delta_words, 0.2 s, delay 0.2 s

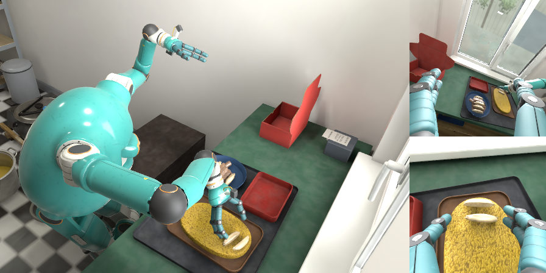R 146 902 684, 44 77 -47, -67 -7 -74, 94, tips 0 -57 146, 12 54 147, -12 54 147. L -3 575 1245, 82 18 -54, -46 -34 -82, 126, tips 0 75 145, 12 -74 147, -12 -74 147. Base. Camera 986, 4 62 79, 100 -6 0

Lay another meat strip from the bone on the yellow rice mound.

R right 1 up 15 away 89 tipnear 1 ccw 4 tipright 1 open 1t500500500i500502500m500501500 L away 1 B500500500
